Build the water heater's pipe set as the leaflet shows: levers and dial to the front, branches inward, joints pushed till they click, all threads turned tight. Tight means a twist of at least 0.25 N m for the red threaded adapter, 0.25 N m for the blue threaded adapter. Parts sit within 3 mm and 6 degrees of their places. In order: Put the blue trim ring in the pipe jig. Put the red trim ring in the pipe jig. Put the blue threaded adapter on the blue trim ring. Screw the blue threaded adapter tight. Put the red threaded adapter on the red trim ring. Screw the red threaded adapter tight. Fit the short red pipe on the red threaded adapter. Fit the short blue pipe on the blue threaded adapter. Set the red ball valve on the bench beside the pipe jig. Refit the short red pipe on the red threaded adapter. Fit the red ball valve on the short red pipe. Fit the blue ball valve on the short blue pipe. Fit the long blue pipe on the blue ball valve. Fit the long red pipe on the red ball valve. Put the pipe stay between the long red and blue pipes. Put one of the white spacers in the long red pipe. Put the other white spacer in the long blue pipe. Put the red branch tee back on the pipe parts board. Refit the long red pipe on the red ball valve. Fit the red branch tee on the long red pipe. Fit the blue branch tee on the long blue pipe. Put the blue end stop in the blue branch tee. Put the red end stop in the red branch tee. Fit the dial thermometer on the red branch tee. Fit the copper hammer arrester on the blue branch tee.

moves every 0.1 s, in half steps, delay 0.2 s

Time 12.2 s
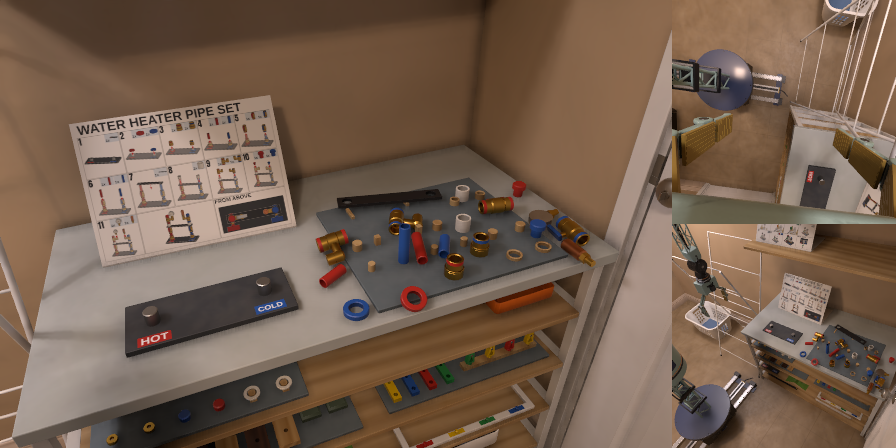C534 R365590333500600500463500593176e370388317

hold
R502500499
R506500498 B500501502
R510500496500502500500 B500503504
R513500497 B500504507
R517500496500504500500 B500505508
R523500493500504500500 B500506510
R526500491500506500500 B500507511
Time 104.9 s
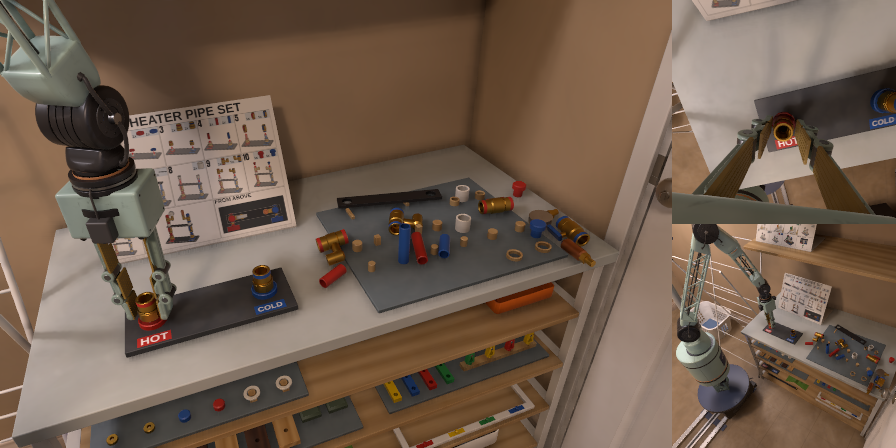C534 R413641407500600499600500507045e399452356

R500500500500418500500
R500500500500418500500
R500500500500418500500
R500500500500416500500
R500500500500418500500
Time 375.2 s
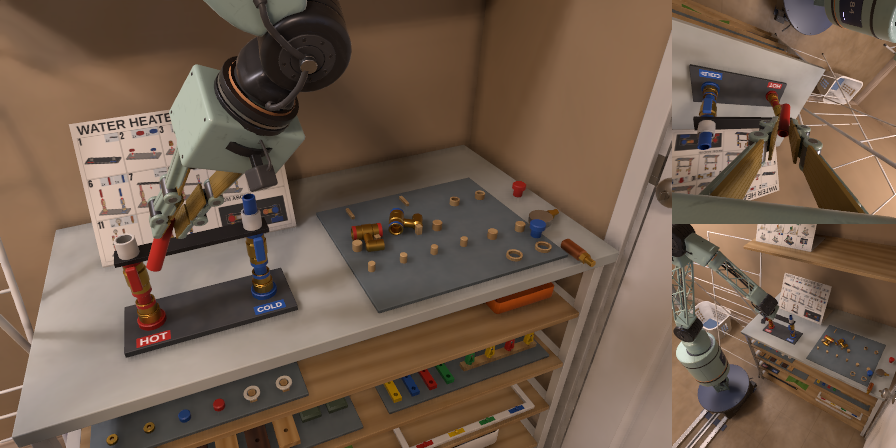C534 R438588392441578521431464438021e423441317

R454476526526446481500
R454476529523448480500
R451478532521452482500
R452480533517462486500
R453486535511472491500
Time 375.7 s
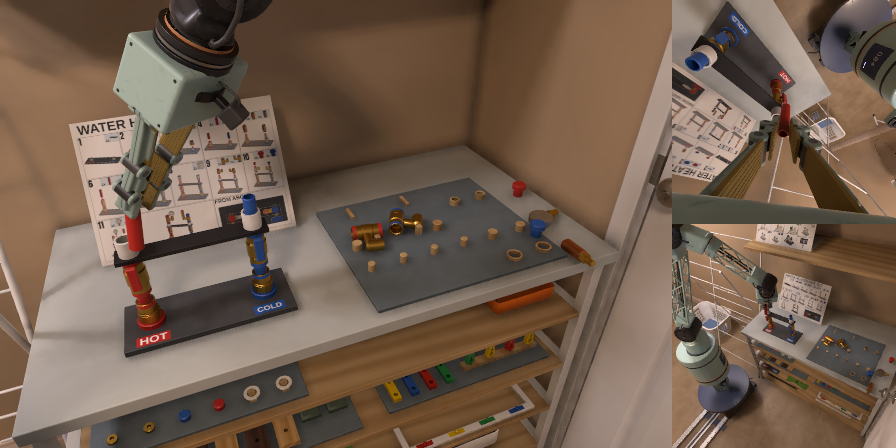C534 R425581400451586510470494405021e409437317

R467494526507486496500
R482504516
R494506505503500503500
hold
hold
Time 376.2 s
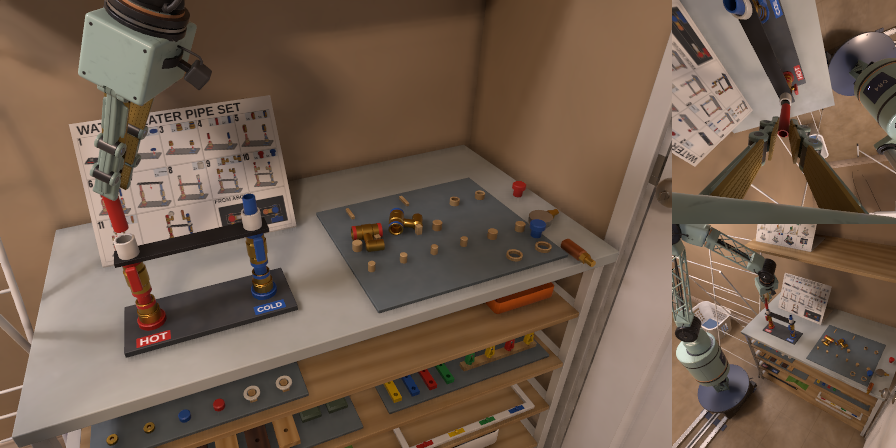C534 R417580406454588508483500401021e405437318

hold
R500510500
R500518500501500502500
R500520500
R502514499
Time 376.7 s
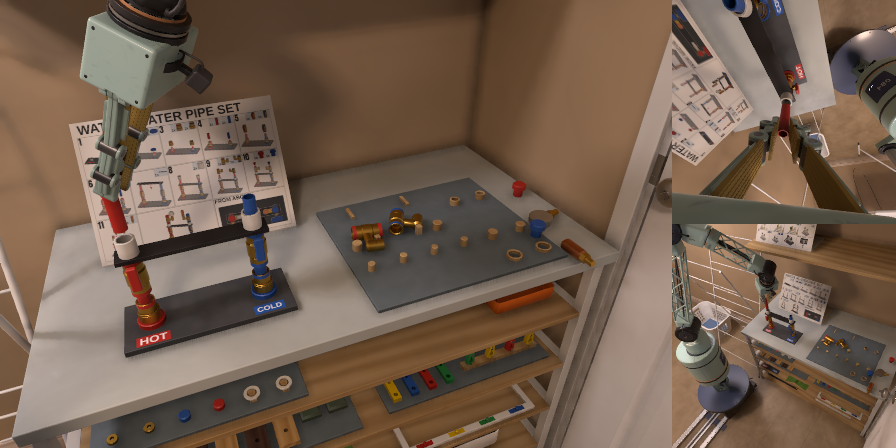C534 R417581406453588508483500401021e406437319

R500510500
R500510500
R500510500
R500508500
R500504500
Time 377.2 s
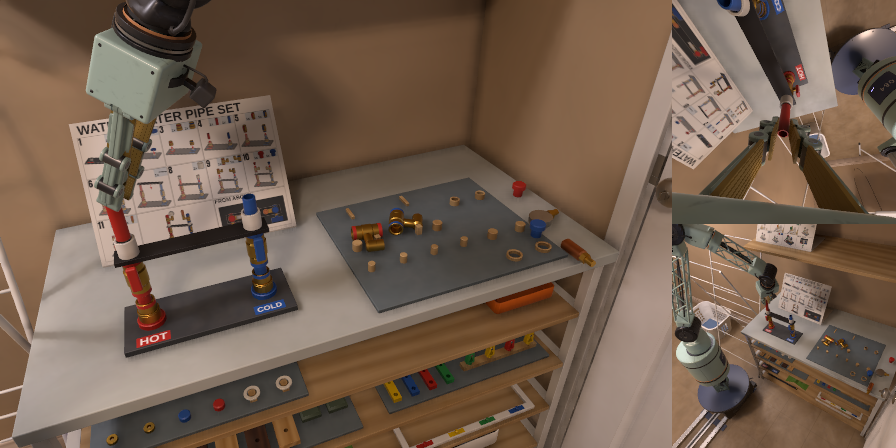C534 R417585406453588508483500401021e407438321

hold
hold
R500510500
R500520500
R500526500
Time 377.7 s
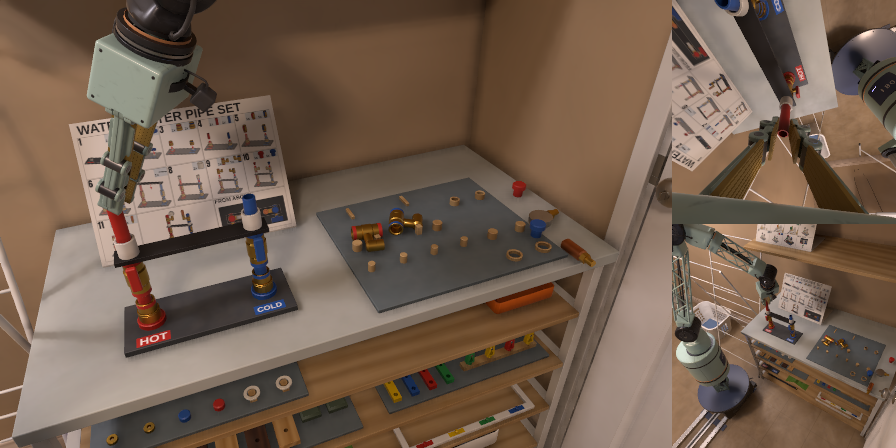C534 R417586406453588508483500401021e407438322

R500524500
R500520500
R500516500
R500510500
R500510500
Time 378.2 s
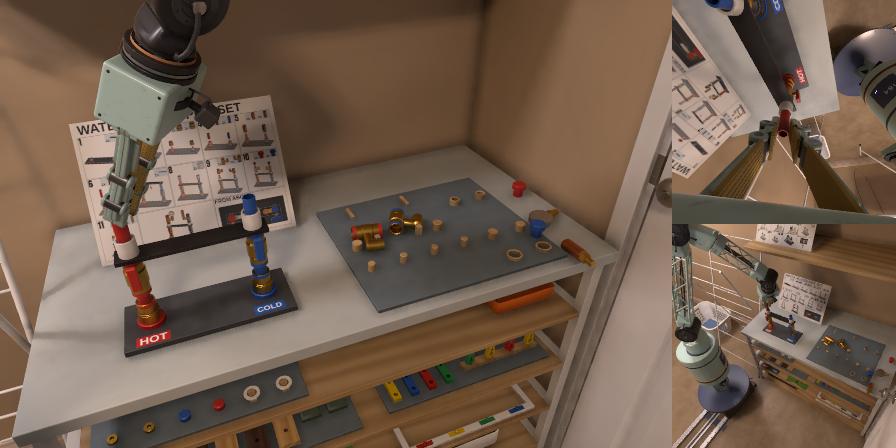C534 R417592406453588508483500401021e409440325

R500508500
R500508500
R502508499
R500510500
R500506500
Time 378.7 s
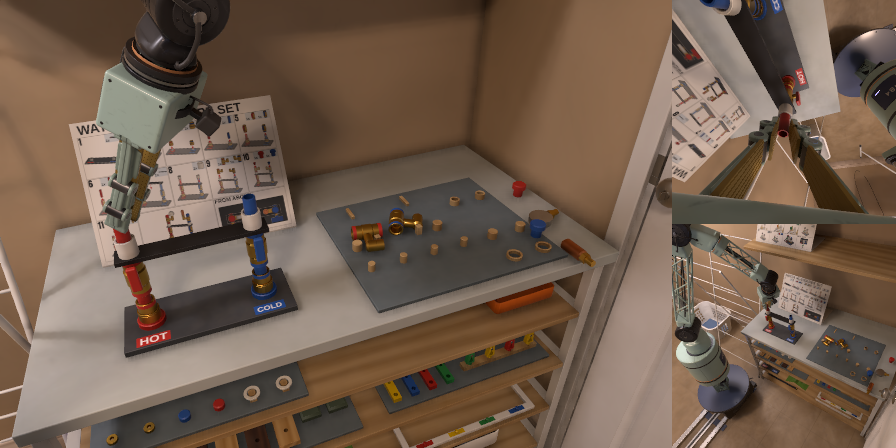C534 R417594406453588508483500401021e410440326

hold
hold
hold
R500508500
R500514500
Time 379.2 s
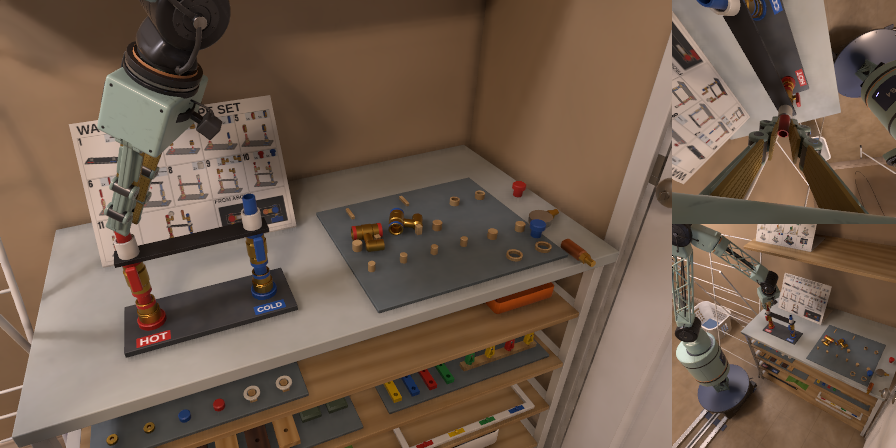C534 R417595406453588508483500401021e410440326

R500516500
R500514500
R498516501500502497500
R498518501499502496500
R497520500500500494500
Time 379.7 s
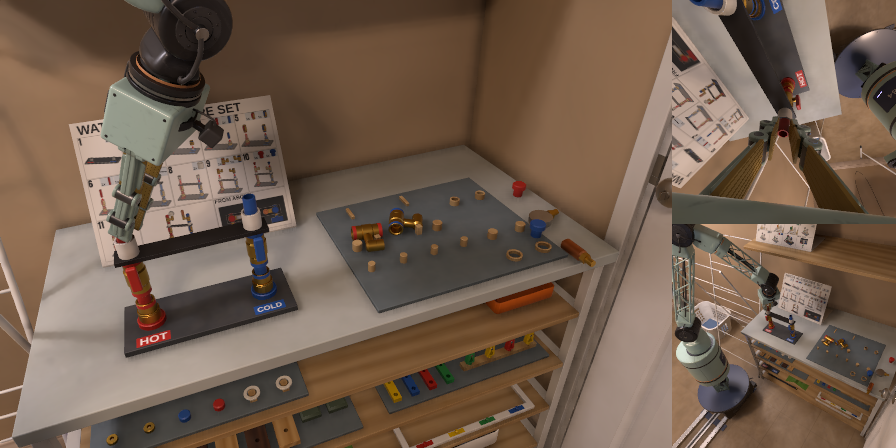C534 R417599406453588508483500402021e412441328

R496524501498500494500
hold
hold
hold
R500512500500500497500
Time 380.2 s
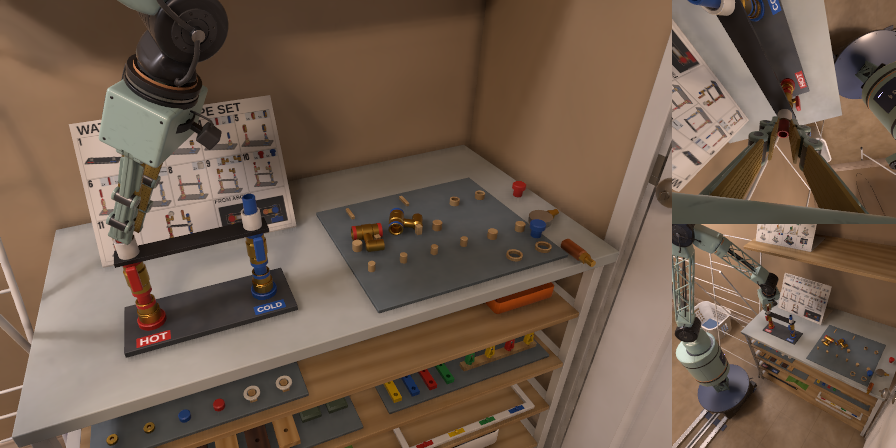C534 R417599406454588508482500402021e411441329

R503502500501500502500
R503498500
R501494502
R501494502500500500500
hold
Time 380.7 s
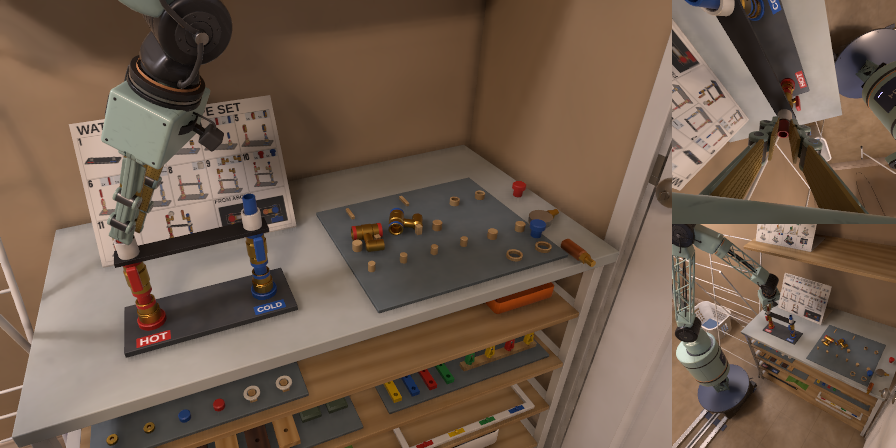C534 R417599406453588508482500402021e411441328

hold
hold
R503494500501500502512
hold
hold
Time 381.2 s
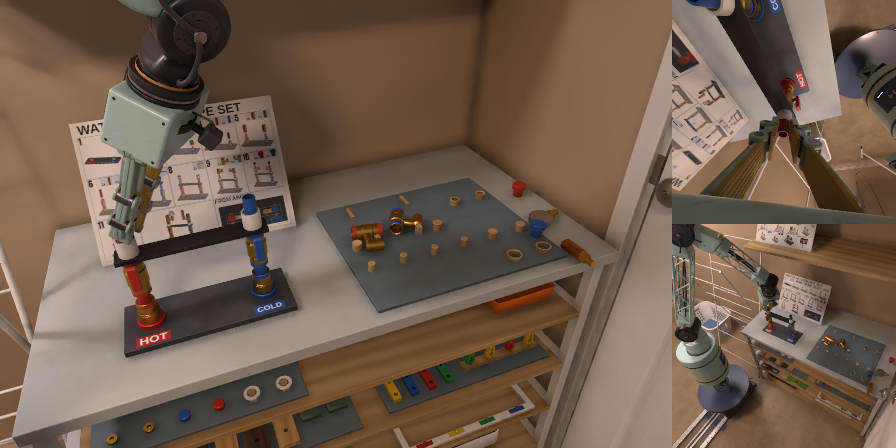C534 R417599406453588509483500402021e412441328

hold
R501496502
R507484499
R517468496
R527454495
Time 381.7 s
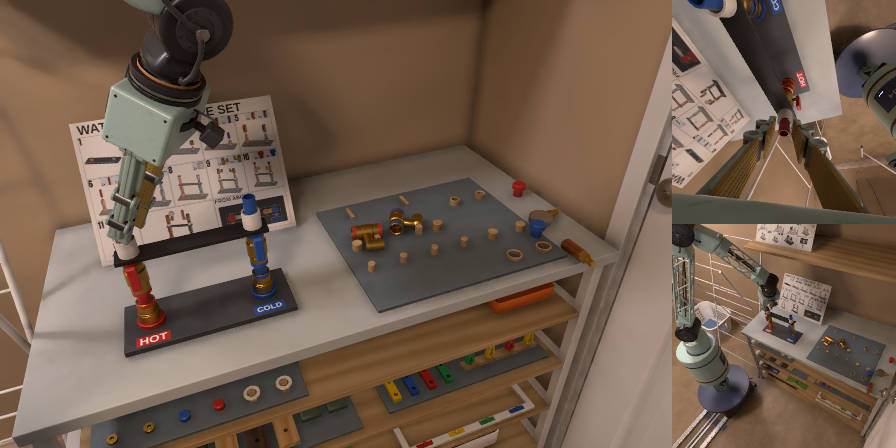C534 R418596406453588509482501402033e412441327

R530448495
R523454496
R516470497
R508486501
hold
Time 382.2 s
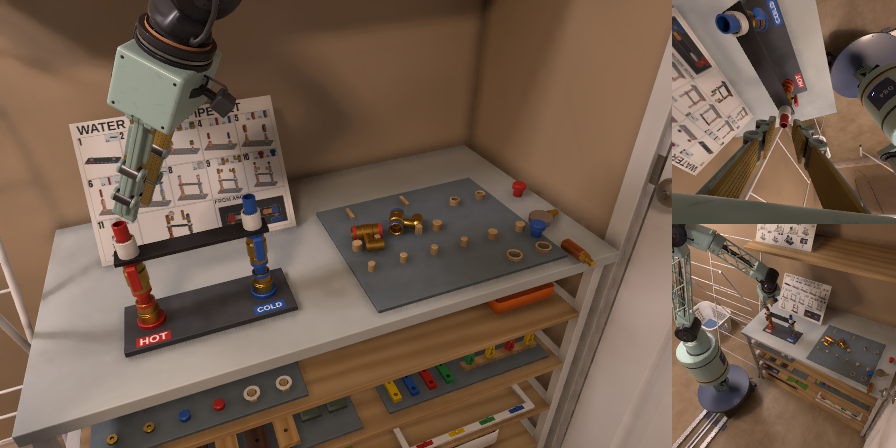C534 R424586404453588509482501402033e410439321

hold
hold
hold
B496496500
B489489500
B480481500
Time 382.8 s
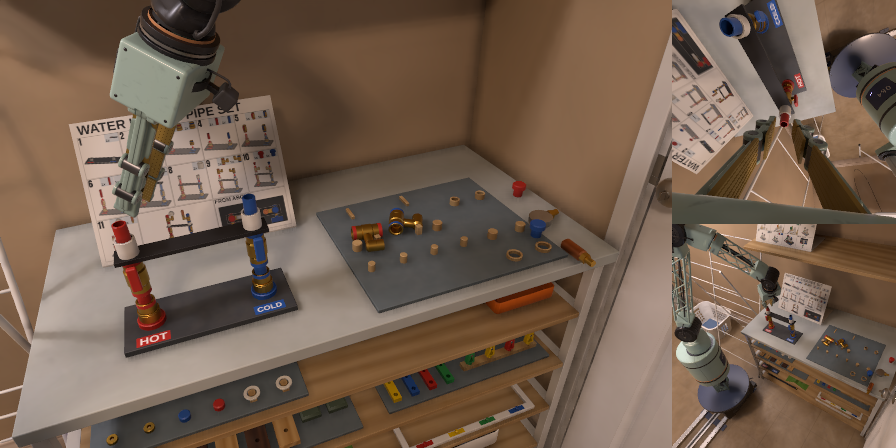C534 R424585405453588509482500402033e411439321

B472474500
R500500497 B465468500
B460462500
B456457500
B452454500
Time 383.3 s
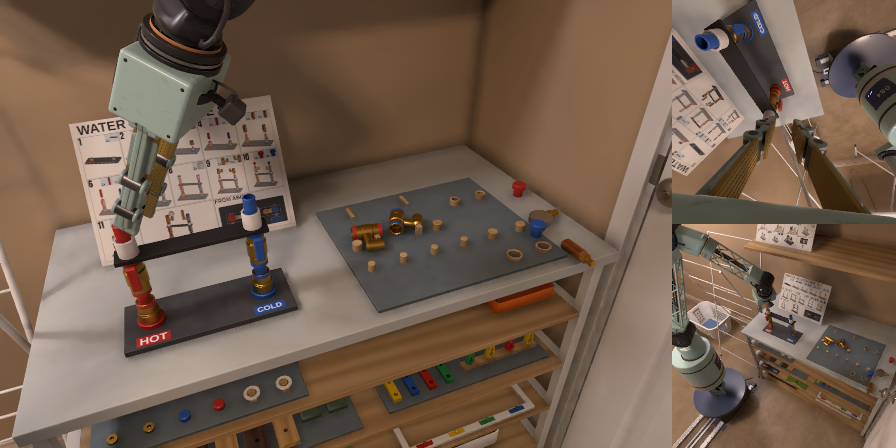C534 R430585387453588508483500402033e418439302

B450453500
B449452500
B451454500
B453456500
B457459500
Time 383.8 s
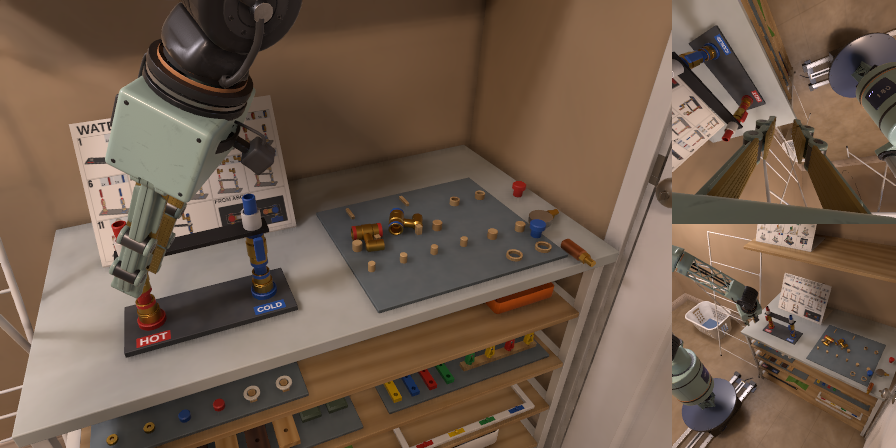C534 R443585354452588509482500402033e430439268

B462464500
B468470500
B476477500
B483484500
B491492500
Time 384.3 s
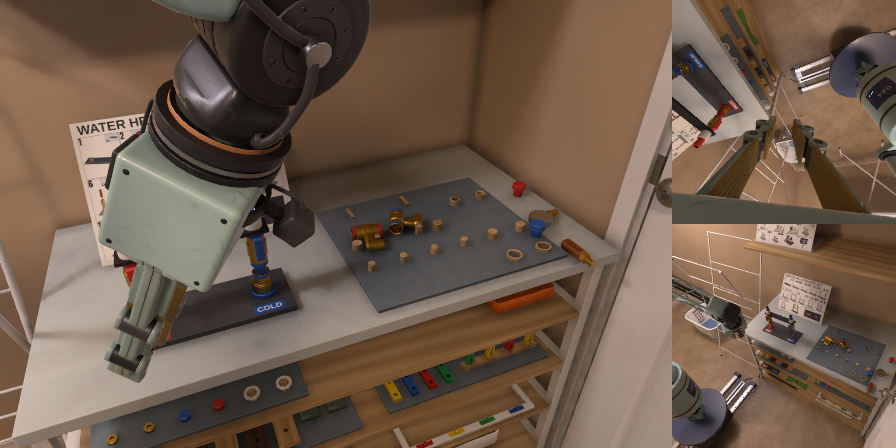C534 R453585328452587509482501402033e439439244

hold
hold
hold
hold
R501498502
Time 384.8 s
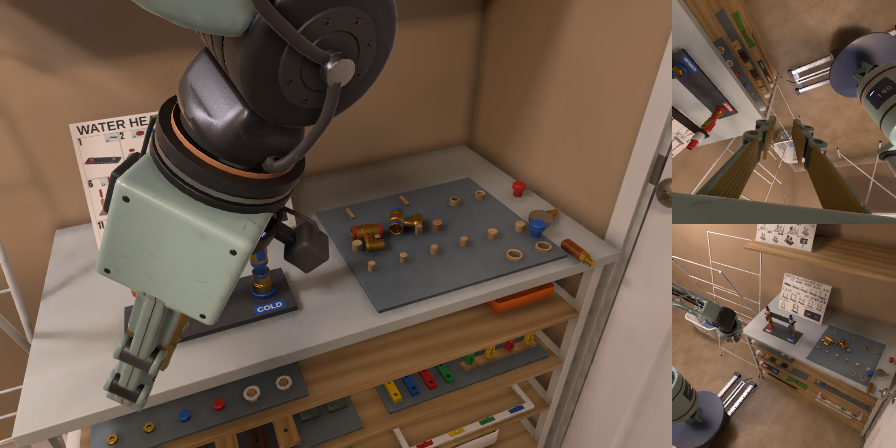C534 R454585324453588509482501402033e440439241

R504490507
R507484518
R516486539502500499500
R525494560500498497540
R534506582500496494540
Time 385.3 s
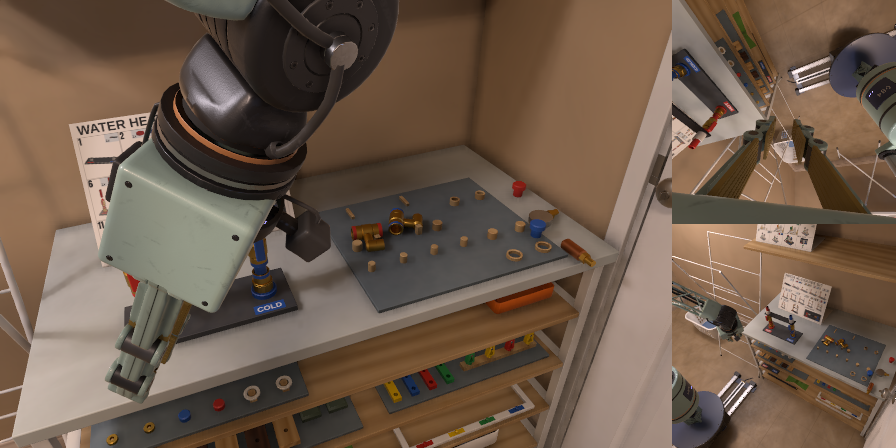C534 R455583326453588509483501402033e440439242

R539514594503494492540
R541522599506494489540
R542526601508496488531
R541528599508496488500
R541528599508494488500
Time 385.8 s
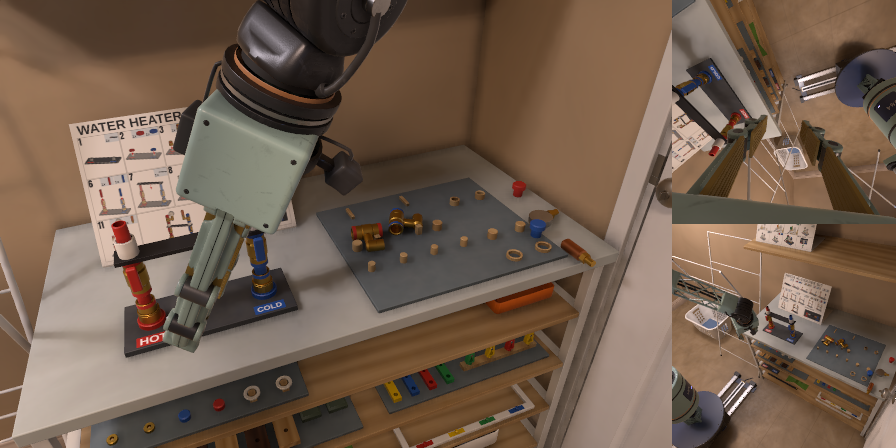C534 R465585349458591507488502401080e447448260

R542530598508494488500
R541532599509496487500
R540532598509496487500
R541532597509496487500
R541534597509494487500
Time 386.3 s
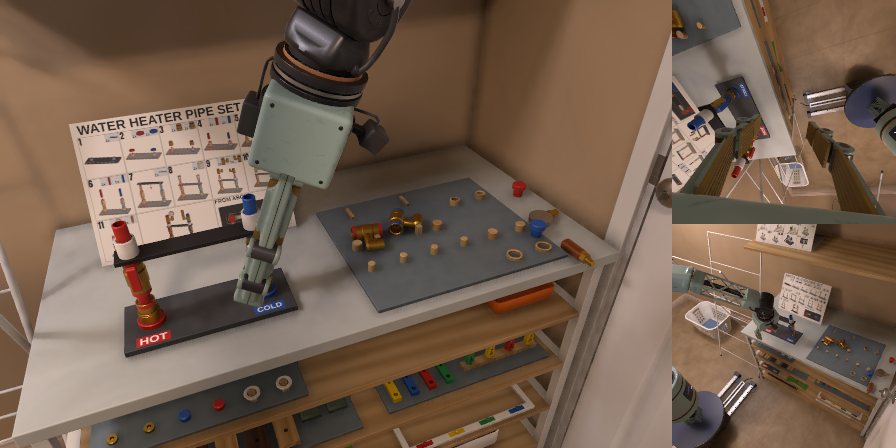C534 R476593374466594508494506400090e454460279

R538536596508494485500
R540536598508496485500
R540538598509496487500
R541538597509494487500
R540540598509494487500
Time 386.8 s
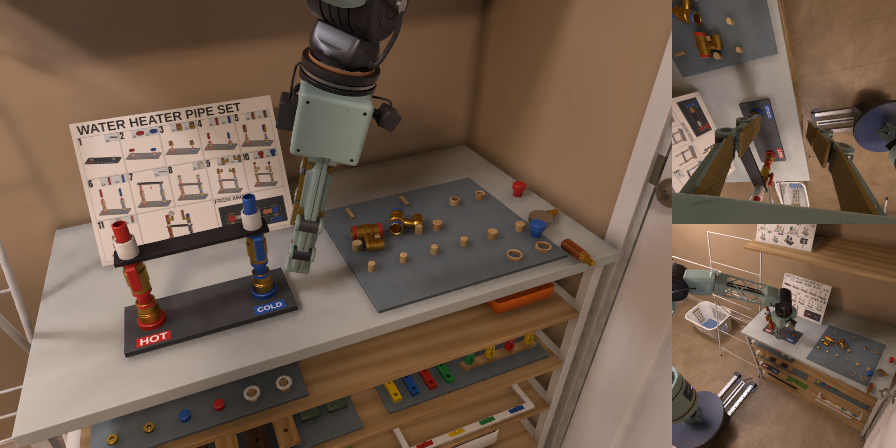C534 R486602400476597509501510400090e458476297

R541542597509494487500
R540540595509494487500
R540542595511494485500
R538544596511496485500
R537546595511496485500
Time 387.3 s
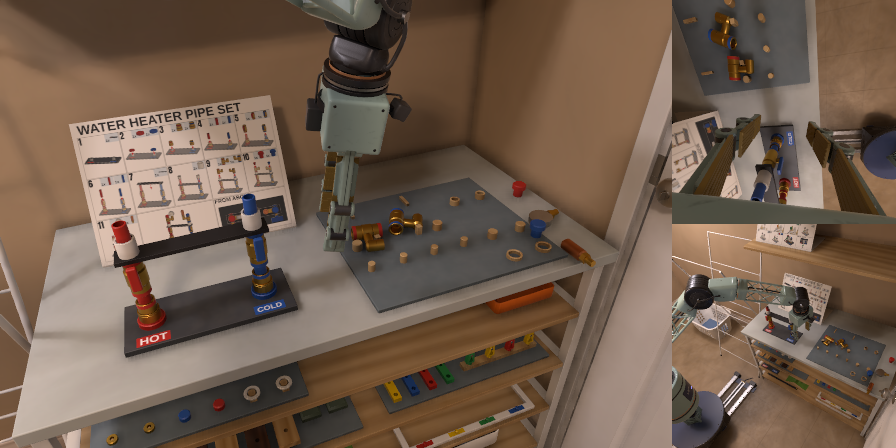C534 R497612424484598511509513401090e462496314

R537548595509494487500
R537550592509494487500
R536552588508496488500
R529552573508498491500
R521548558
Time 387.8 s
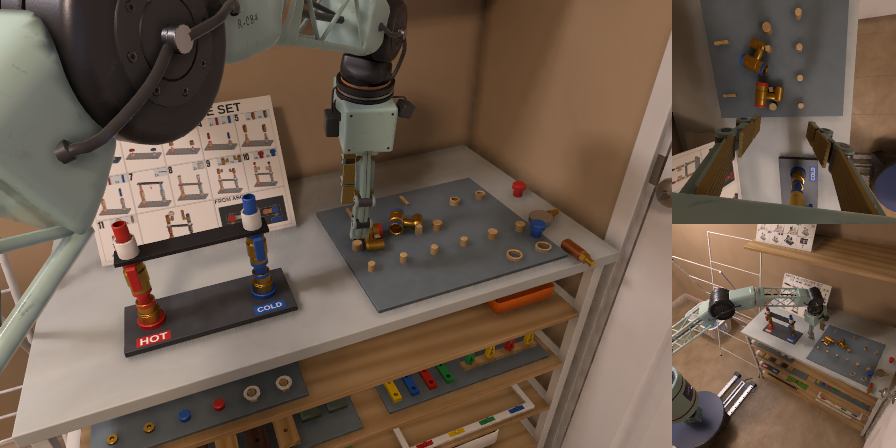C534 R506623448494599514516515402090e466525331

R513538536
R507528520
R502514509
hold
hold
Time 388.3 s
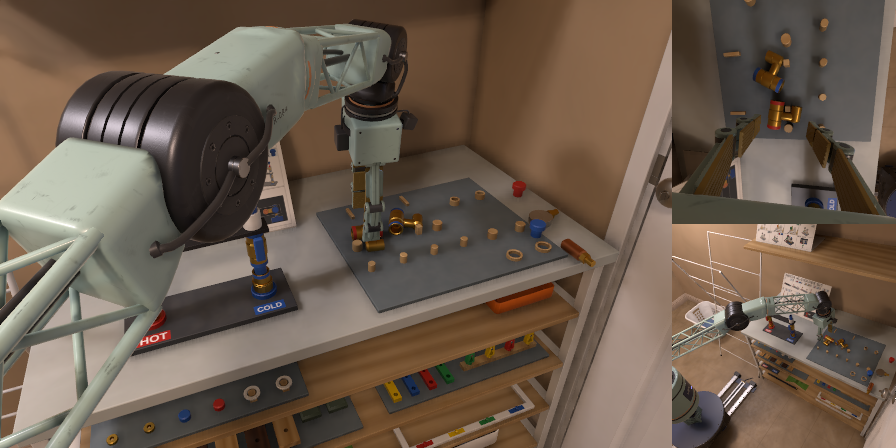C534 R510633458496599516517516403090e467540337

hold
hold
hold
hold
R501500502
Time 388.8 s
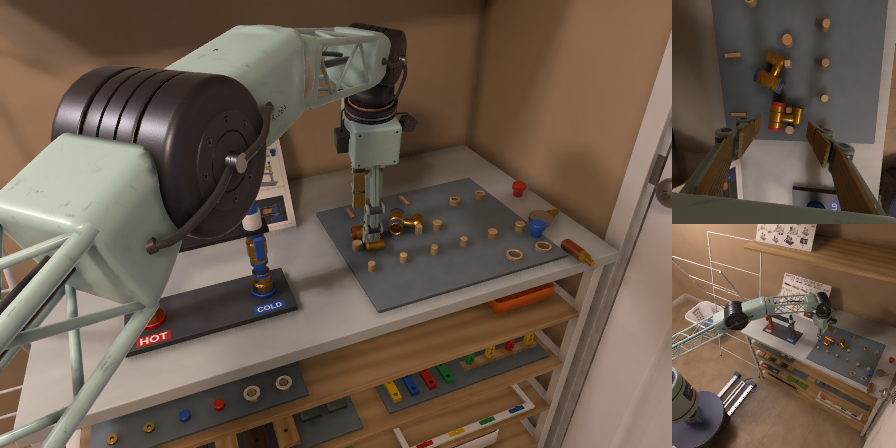C534 R510633459497598517517517403090e467539336

hold
hold
hold
R498514501
R497526503499502498500
R497536503
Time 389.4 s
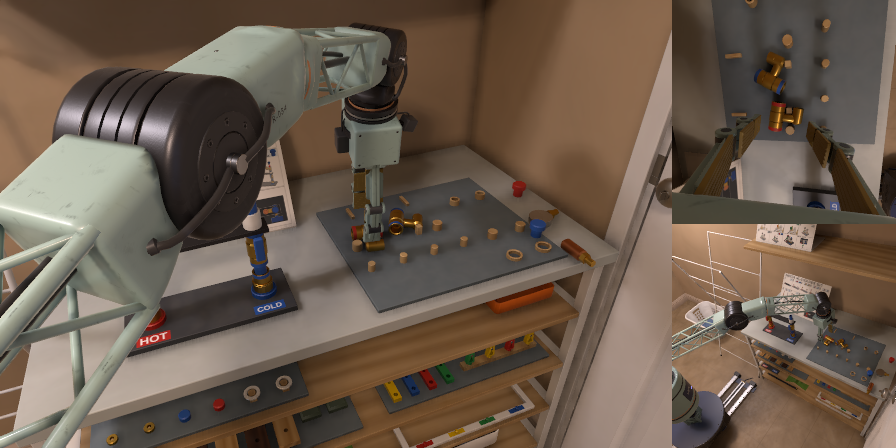C534 R510633459497598517517518403090e467539336

R497534503
R500530503
R498526504
R500520503
R500514503
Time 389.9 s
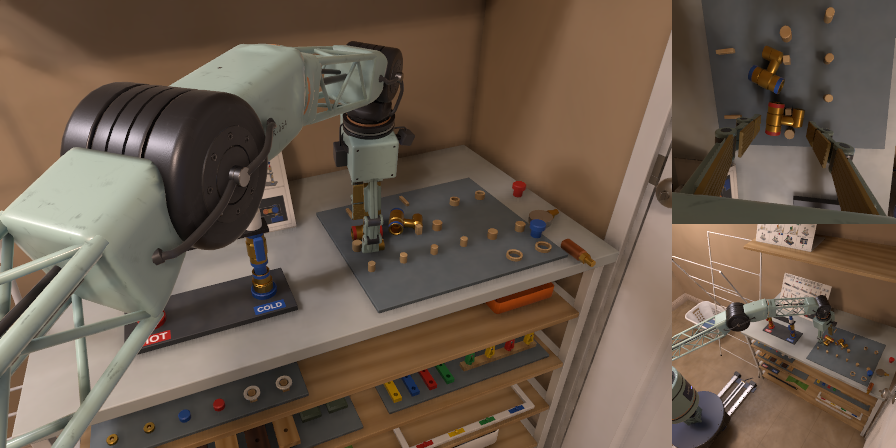C534 R510642460497599516517517403090e467543338

hold
hold
R500500500500500500472
hold
hold
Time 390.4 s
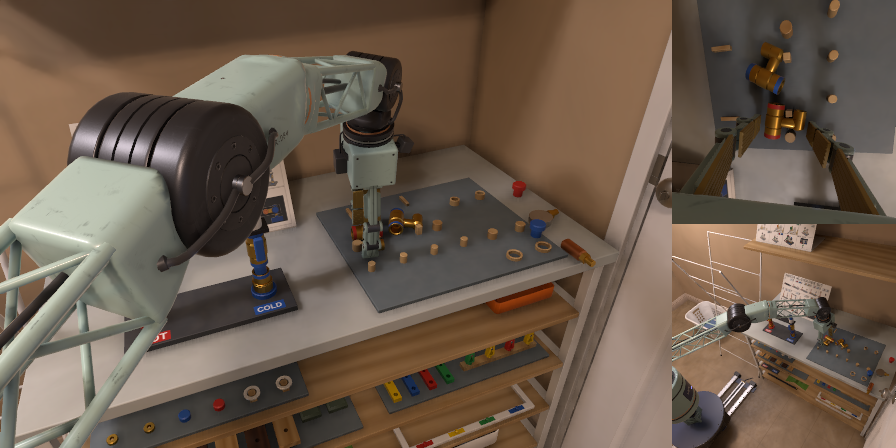C534 R510644460497599517517517403088e467545338

hold
hold
hold
hold
hold
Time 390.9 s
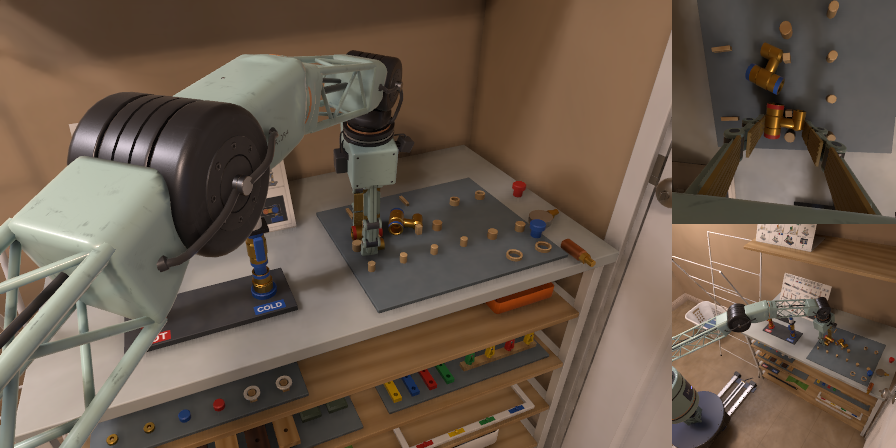C534 R510644460497599516516517403073e467545338

R500484500498502501500
R499464496498504504500
R493436482498510513500
R487424466495520525500
R483424456492532536500
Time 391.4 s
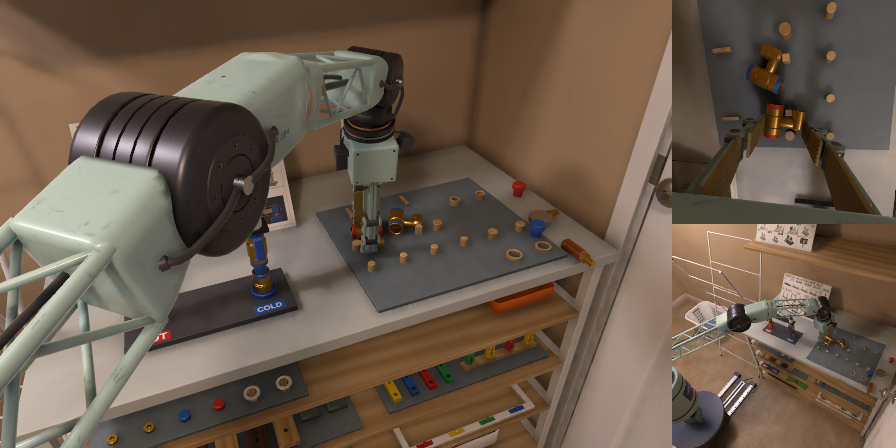C534 R509640459496599516514516402071e468543337

R482434452487538546500
R479444452481542548500
R477452451479542550500
R474452451477542549500
R475452450475542548500
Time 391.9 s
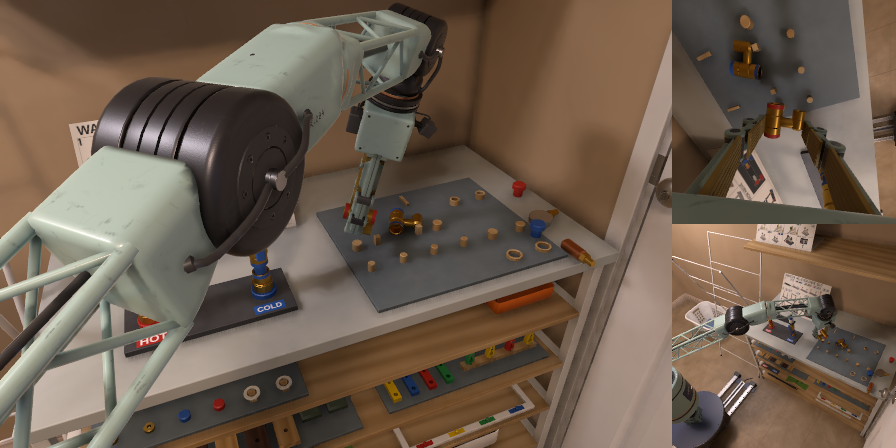C534 R505623449469594513478506403071e479543332

R472456450472542548500
R470456450472542548500
R469456452470540545500
R469456452467540544500
R468458454466540543500
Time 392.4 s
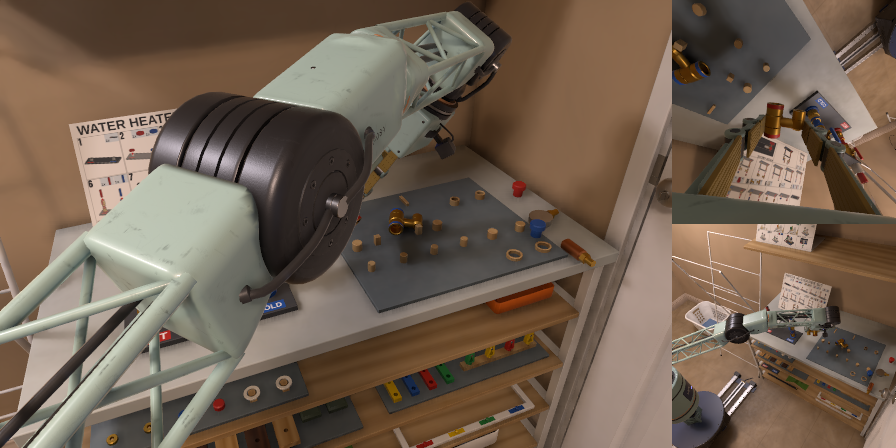C534 R497612437438578512447470421071e488539325

R466458455466538543500
R466460455464536541500
R465460456463536540500
R463462458462534541500
R461462457460534540500
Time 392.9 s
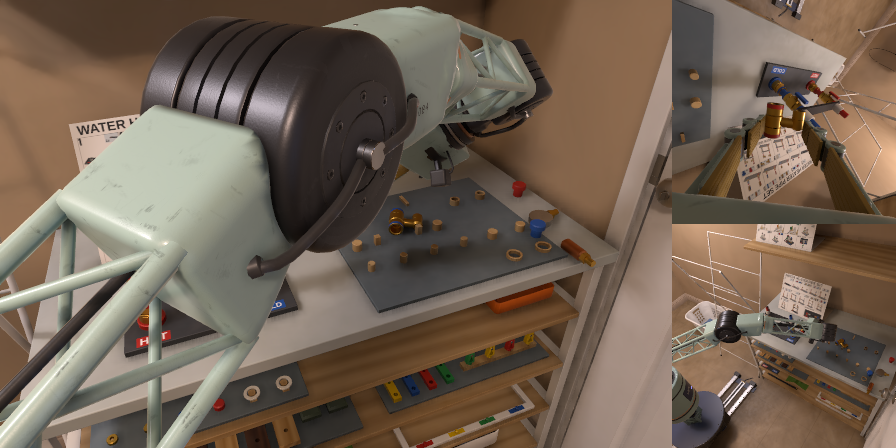C534 R488602425418554519443429457071e492523315

R459464459459532541500
R456464461460530540500
R457468463460530540500
R455468463459528541500
R452468465459530541500
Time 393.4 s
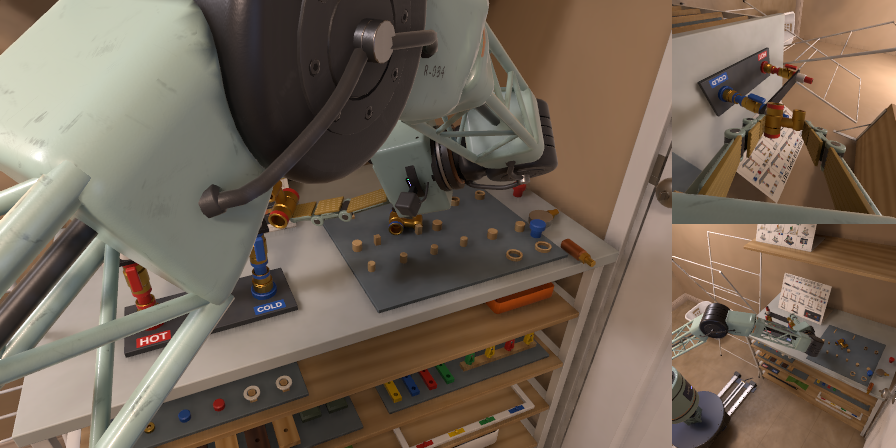C534 R476592414410528534472404506071e491507305

R448472468459528541500
R444474469460526542500
R444476472460526542500
R441478474460526542500
R439480476461526544500
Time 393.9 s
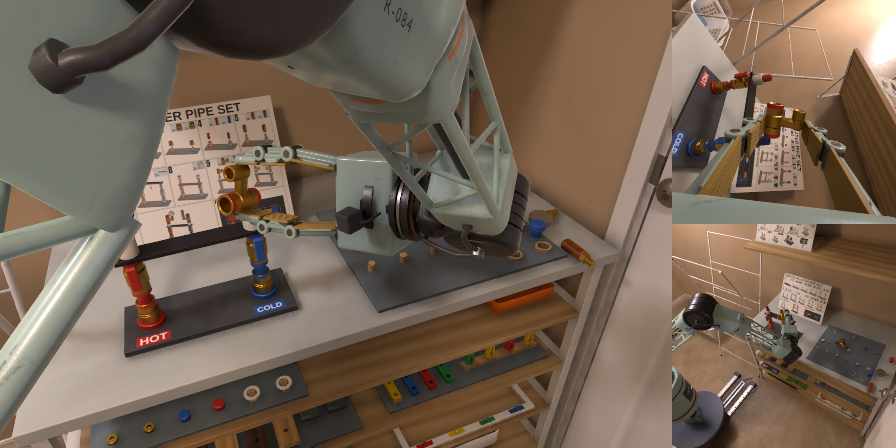C534 R463586406416509554517411542071e485491297

R439484479461526544500
R437486483464526544500
R433488487464526544500
R433494492467524544500
R432496495467524544500
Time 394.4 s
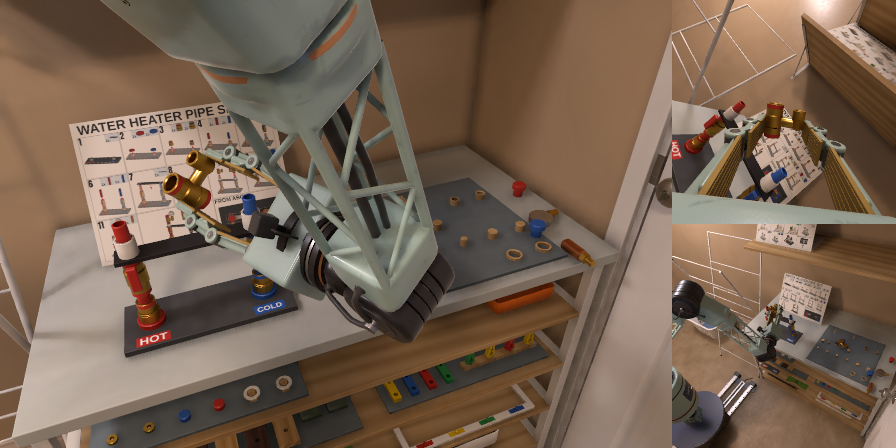C534 R448582401431500572558440555071e472479292

R431502499470524545500
R428506502472526540500
R430514508475524538500
R431522509481518530500
R442530513487512519500
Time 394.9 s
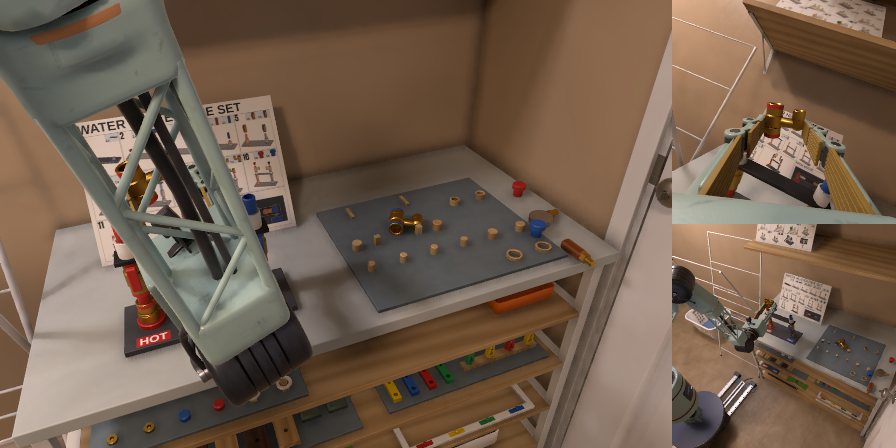C534 R428583401454499589588489545071e453471295

R461530510
R483526504497500503500
R496514501
hold
hold
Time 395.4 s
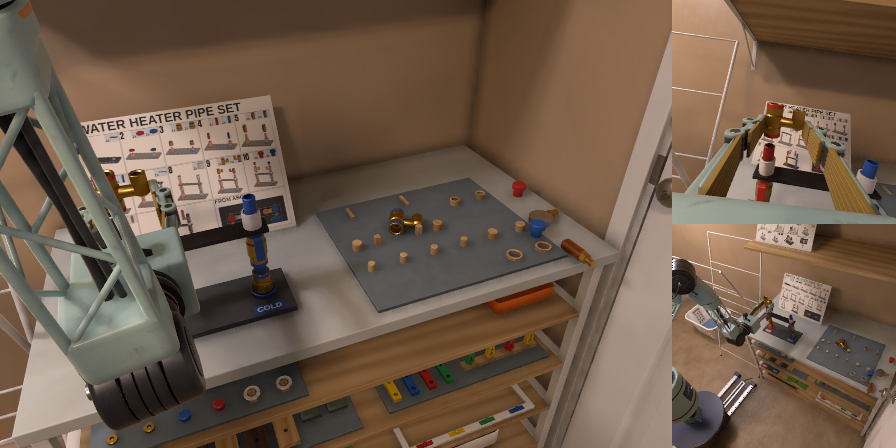C534 R420590403460501592592500540071e445474301

hold
R500498500501502502500
R500500500
R499508498501504502500
R499516498501504502500
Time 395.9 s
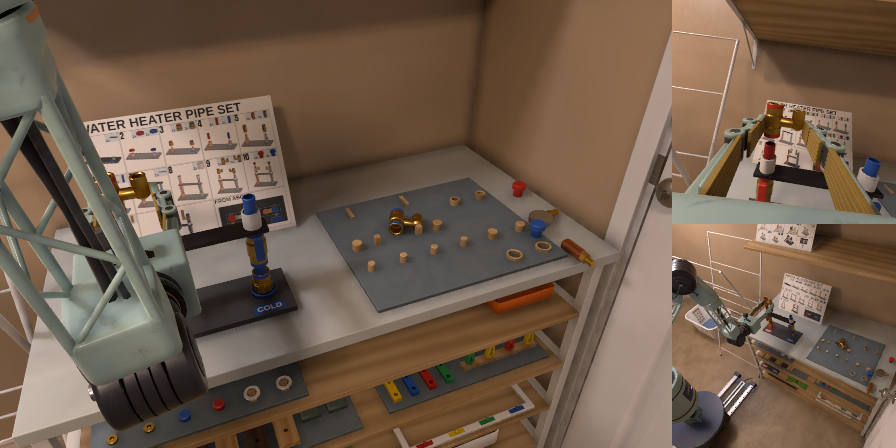C534 R420590403460500592592500540071e445474301

R500518500
R500514500
R500510500501500502500
R500508500
R500508500
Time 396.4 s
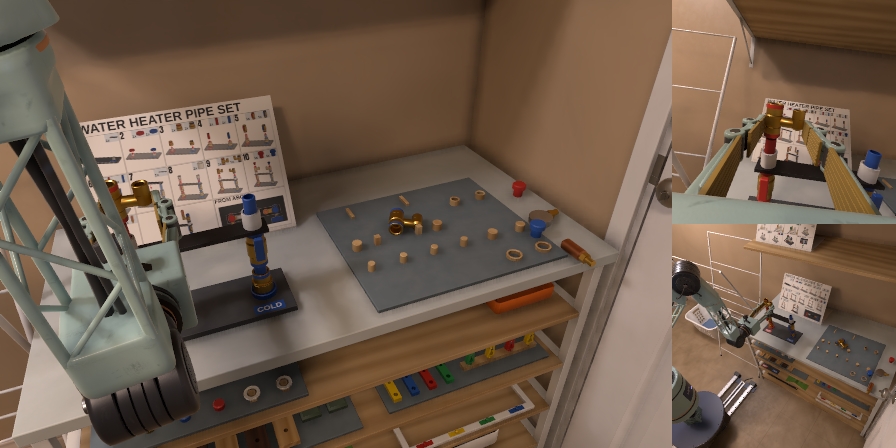C534 R420593403462500592592501538071e445478305

R500508500
R500510500
hold
hold
R501508502
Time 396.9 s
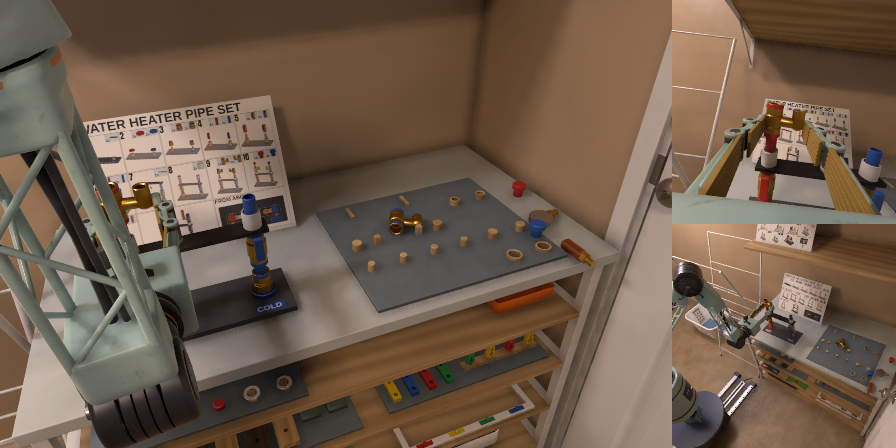C534 R420594403462498592592502538071e445479306

R501506502
hold
R498506501
hold
R497506500
hold
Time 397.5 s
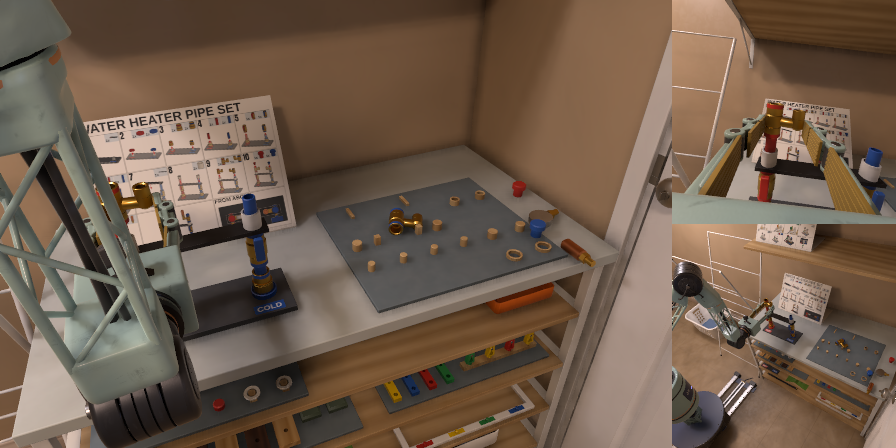C534 R420594403462499592592501538071e445479306

hold
R499506498
R500506497
R502506499
R503506500
R501510502
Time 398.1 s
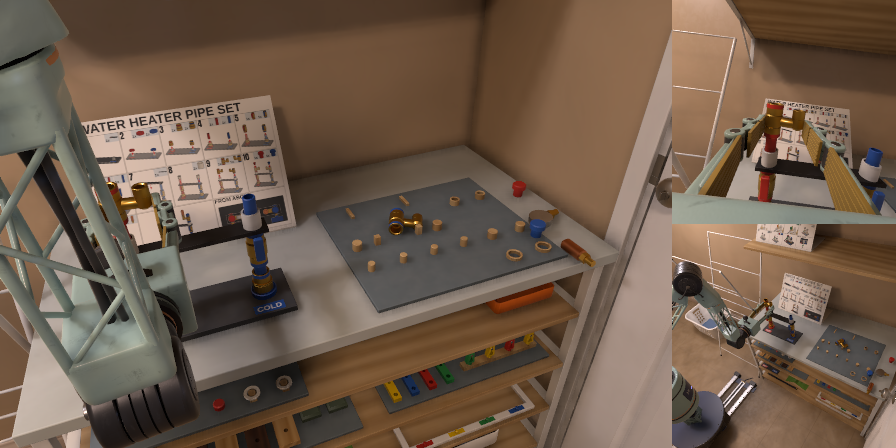C534 R420594403462498593593501538071e445479306

R498512501
hold
hold
R500512500
hold
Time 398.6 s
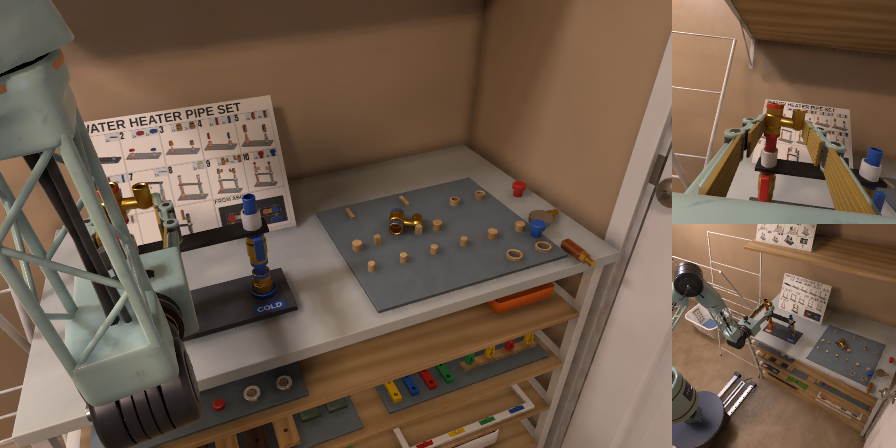C534 R420594403462498592592502538071e445480307

R500510500
R500502500
R500492500
R500486500
R500484500
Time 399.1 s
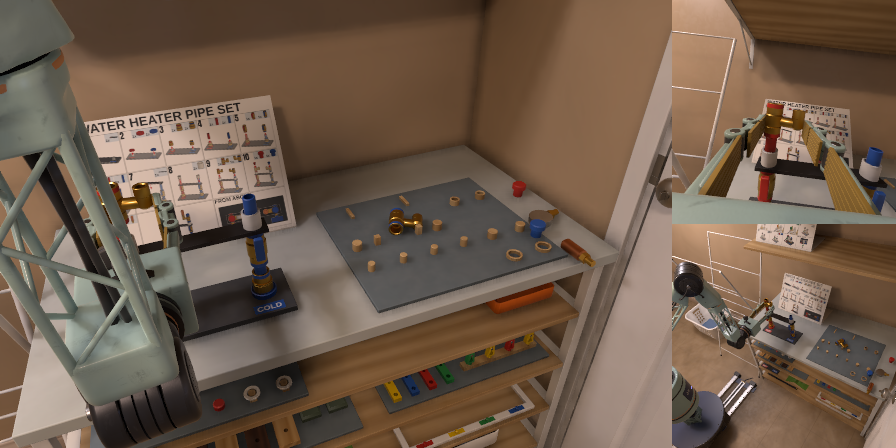C534 R420594403462499592592501538071e445478305

R500488500
hold
hold
hold
R502500499503496500500
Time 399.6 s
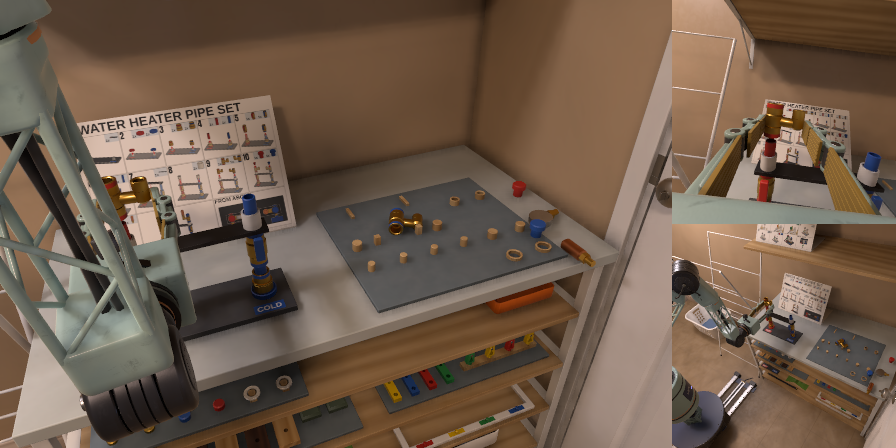C534 R420592403462500592592501538071e444476303

R502500499504492502500
R504500499505490503500
R502500499505490503500
R503502497505492503500
R503504497505492503500
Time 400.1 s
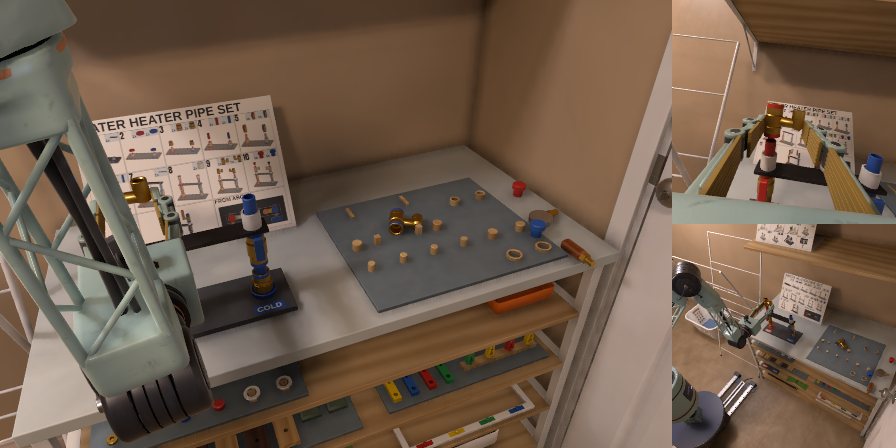C534 R420592403457497590590501543071e448479305

R503506500
R500510503503498500500
R498510501
R499508498
R499506498
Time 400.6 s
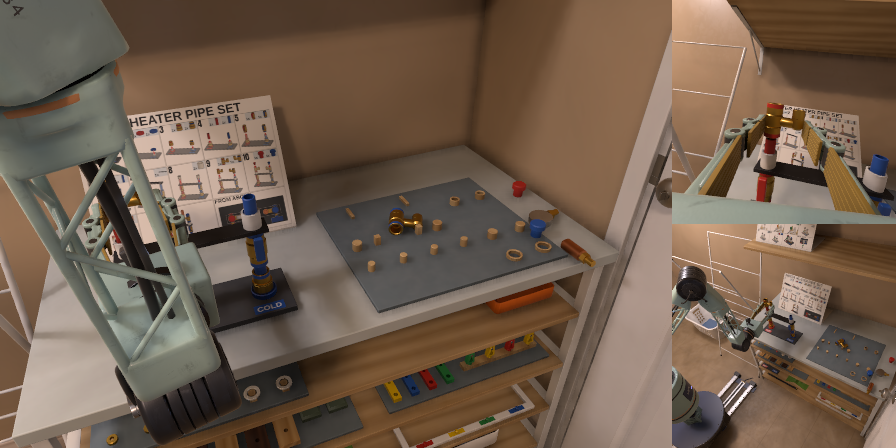C534 R420594403453494588588500547071e452483308

R500508500
hold
hold
hold
R500506500
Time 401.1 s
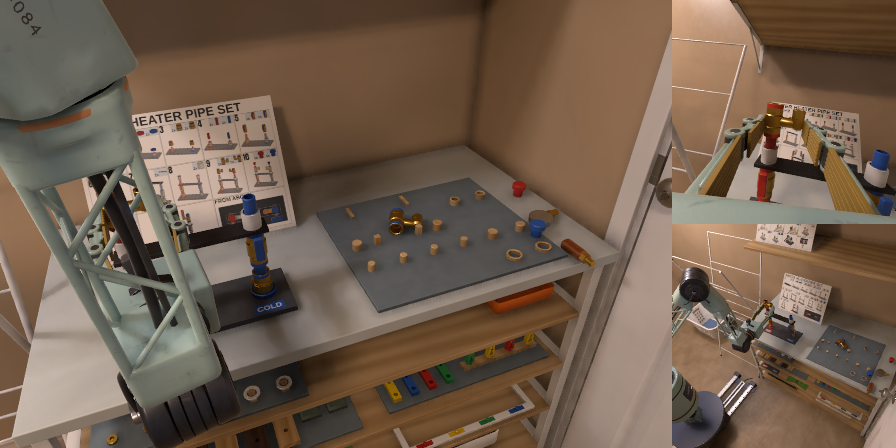C534 R420595403453494588588500547071e452485309

R500514500500500500500
R500516500
R500512500
R500506500
hold
